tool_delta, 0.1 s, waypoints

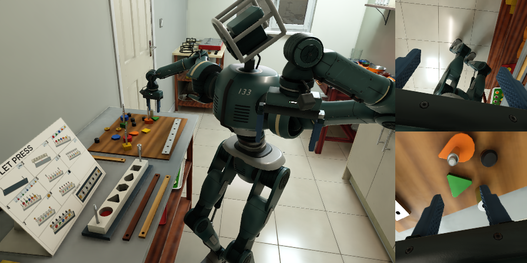R -248 665 1536, 0 100 -1, -94 1 35, 53. L 213 316 564, 0 100 0, -96 0 29, 110. Base. Camera 740, 1 47 88, 100 -3 0

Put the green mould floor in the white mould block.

R499501520499500500500 L500500500499500501500 B500500500
